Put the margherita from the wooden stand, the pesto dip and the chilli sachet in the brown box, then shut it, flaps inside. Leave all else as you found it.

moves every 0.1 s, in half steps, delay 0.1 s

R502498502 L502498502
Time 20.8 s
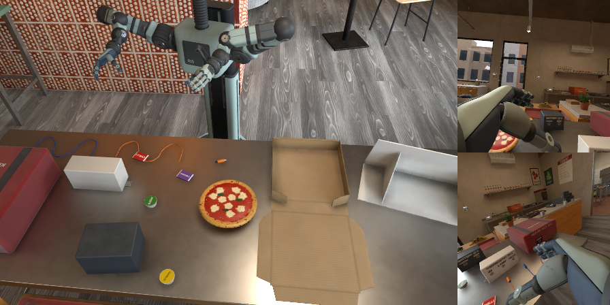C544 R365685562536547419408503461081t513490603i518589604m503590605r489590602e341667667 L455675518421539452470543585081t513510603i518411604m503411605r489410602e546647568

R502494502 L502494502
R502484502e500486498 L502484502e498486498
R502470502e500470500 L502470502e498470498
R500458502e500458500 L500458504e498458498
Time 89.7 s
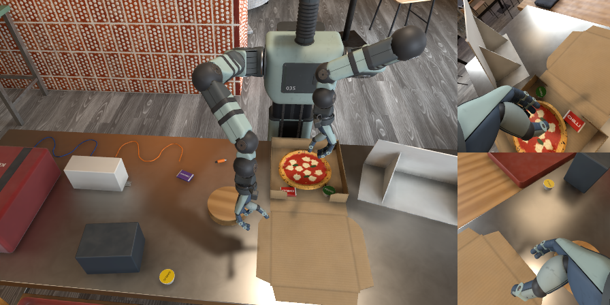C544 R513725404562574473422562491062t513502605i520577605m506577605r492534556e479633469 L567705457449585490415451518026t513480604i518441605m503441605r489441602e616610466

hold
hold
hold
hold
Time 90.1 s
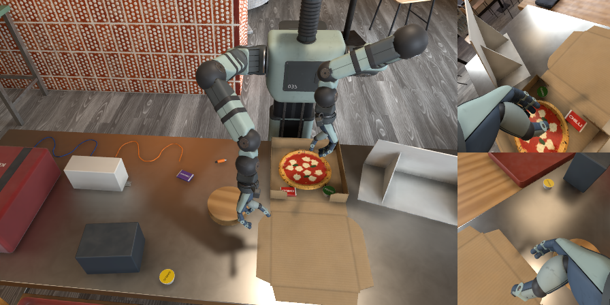C544 R513726403562574474422562491062t513502605i520577605m506577605r492534556e480634469 L566705456449585490415451517026t513480604i518441605m503441605r489441602e616611466

hold
hold
hold
hold
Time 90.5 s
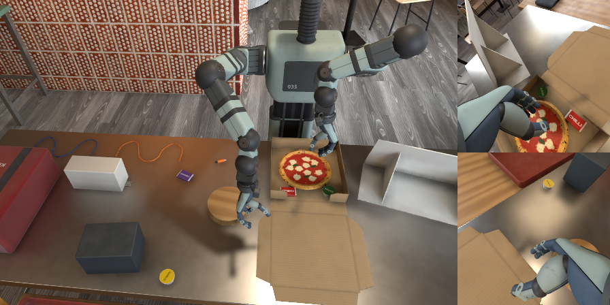C544 R513726404562574473422562491062t513502605i520577605m506577605r492534556e480633469 L566705457449585490415451518026t513480604i518441605m503441605r489441602e616610466

Le505516488
Le509528480
Rt500502500i500498500m500498500 L498500504e507530478
R502500504t500505500i500494500m500495500 L488506503e485516487
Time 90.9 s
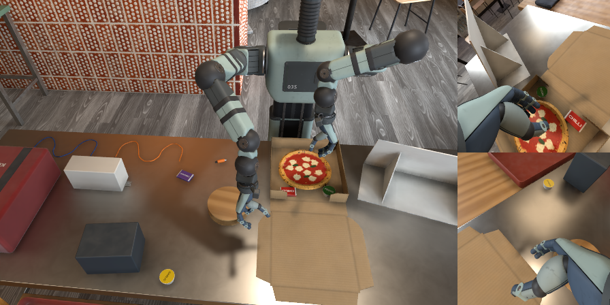C544 R513726403562574474422562491062t513502605i520577605m506577605r492534556e480634469 L566705457449585490415451517026t513480604i518441605m503441605r489441602e617613464

R500504504t500508500i500491500m500491500 L472516501498500500500e464510492
R500510504t500510500i500489500m500489500 L448532501496500498500
R498514502t500511500i500489500m500489500 L428544500494500498500
R498516502t500511500i500489500m500489500 L414552499492500498500
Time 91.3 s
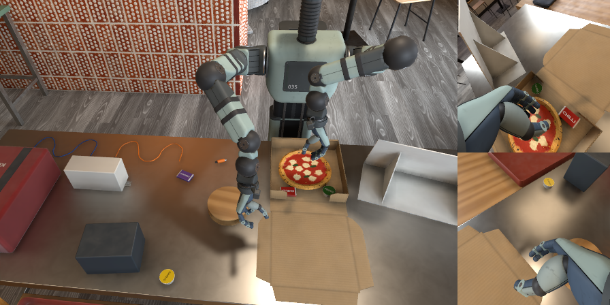C544 R513727404562574474422562491044t513511605i520567605m506567605r492534556e480634468 L559710456450586489414452518026t513480604i518441605m503441605r489441602e609616462

R500516504t499510500i500495500m500490500 L410554497492498498500
R502516506t499503500i500495500m500495500 L412556499494498498500
R502516504t500503500i500496500m500497500 L418556498494500500500
R502516504i500498500 L432558500494500500500e426562506
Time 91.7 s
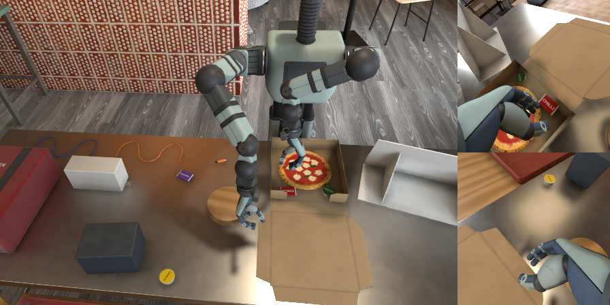C544 R513731404562574474422562491025t512520605i520558605m506557605r492534556e480636468 L540721455451586484413454520026t513480604i518441605m503441605r489441602e587625463

R504516504t501507498i500497499m500497499r500500499 L446558499e448574497
R504518504t500502500i500499500m500499500r500501500 L468558500e468574492
R502518502t500503499i500498500m500499500 L484554499498500502500e485566489
R502516504t499498501i500501501m500501501r500500501 L494548500e488558493
